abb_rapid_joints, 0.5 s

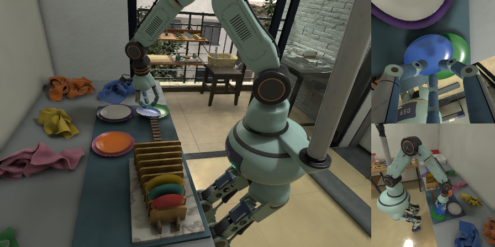R joints 30 27 106 -9 44 117, 352 -274 76, -17 -12 -98, -76 -62 20, 24, tips 0 -20 147, 17 10 147, -17 10 147. Torso joints 243. Base. Camera 440 627 548, -24 -81 -53, -97 23 9
MoveAbsJ [30.4,27.3,106.2,-8.7,43.7,117.0], vmax, fine, tool0;
g_MoveTo 23.6;
Set_thumb [0.0,-19.9,146.6];
Set_index [16.9,9.8,147.1];
Set_middle [-17.1,10.4,147.1];
Set_torso [243.3];
Set_base [0.0,0.0,0.0];

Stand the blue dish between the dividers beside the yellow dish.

MoveAbsJ [16.6,37.3,91.1,-27.0,66.5,140.1], vmax, fine, tool0;
g_MoveTo 23.7;
Set_thumb [0.0,-20.2,147.0];
Set_index [16.8,9.8,147.2];
Set_middle [-17.9,10.4,146.8];
Set_base [-0.2,-0.1,0.0];
